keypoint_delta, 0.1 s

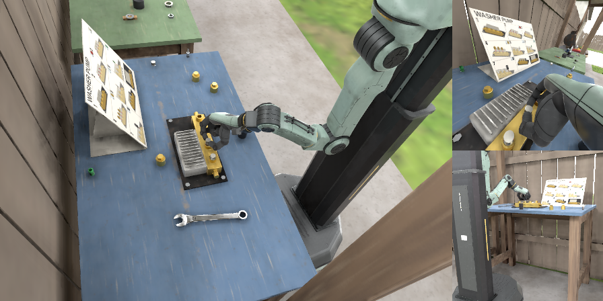R 34 901 700, -38 90 -22, -58 -5 81, 4, tips 22 40 128, 24 72 130, 8 54 76, -14 51 67. Base. Camera 1817, 9 80 60, 99 -11 0

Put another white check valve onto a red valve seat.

R499505500500500504505500496t501504498i501495498m500499501r500499500 B500500500
